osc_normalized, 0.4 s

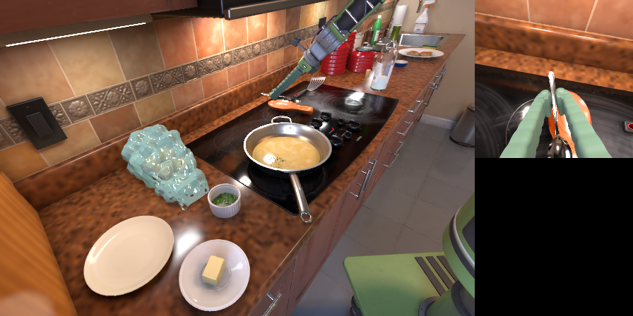R 488 -778 90, 50 -44 -75, -49 -85 17, 7. Camera 655 211 489, 3 -80 -61, -100 2 -7

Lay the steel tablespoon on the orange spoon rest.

[-0.018, -0.252, -0.048, 0.161, -0.210, -0.083, 1.00]
